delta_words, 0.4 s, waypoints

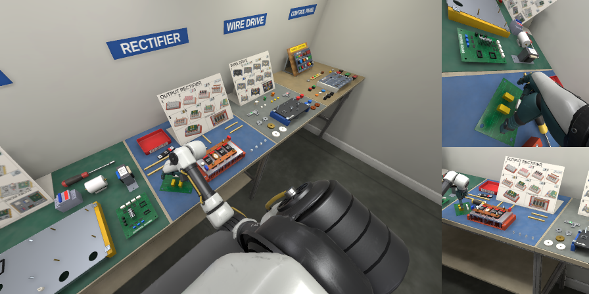R -211 648 382, -3 100 0, -100 -3 9, 71, tips 15 -12 123, 16 105 124, 6 42 78, -10 41 66, -21 39 60. Base. Head -39 48. Camera 698, 0 75 67, 100 0 0

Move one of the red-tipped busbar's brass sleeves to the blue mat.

R up 6 close 15t500513501i499486499m500501496r500500500l500500500 B500500500
